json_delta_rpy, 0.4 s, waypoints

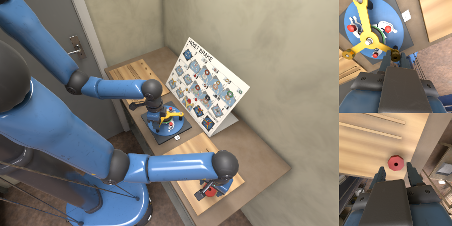R 434 -435 65, 0 0 -100, 39 -92 0, 60. L 390 -92 86, 1 0 -100, -64 -77 -1, 27. Base. Camera 210 -524 790, 30 52 -80, 86 -51 -1

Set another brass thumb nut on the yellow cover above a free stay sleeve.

{"right": {"position": {"x": 0.1, "y": -0.1, "z": -0.1}}, "left": {"position": {"x": -0.2, "y": 0.2, "z": -3.5}, "rotation": {"roll": 0.6, "pitch": 0.4, "yaw": -35.2}, "grip": 0.18}, "base": {"forward": -0.2, "left": -0.1, "turn_left": 0.0}}
